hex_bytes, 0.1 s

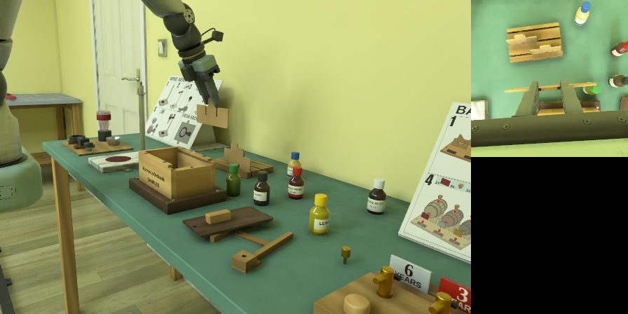R -62 101 1031, 35 90 27, 64 -2 -77, 31. Camera 332, 1 24 97, 100 -3 0

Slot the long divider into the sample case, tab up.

7088517927E67FD811CF2
